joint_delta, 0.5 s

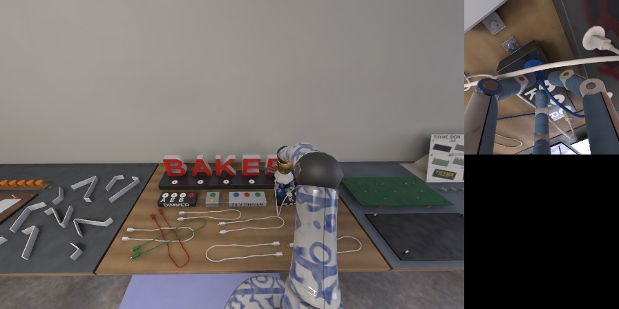R joints 13 38 4 86 -14 50 59, 602 -138 78, 10 -17 -98, 48 -85 19, 20, tips 0 -17 146, 16 9 146, -15 9 147. Torso joints 522. Base. Camera 28 149 715, 82 -2 -58, -2 -100 0

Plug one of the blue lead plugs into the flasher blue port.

R521516514471524526476486t500502500i493495500m509494500 B500500500
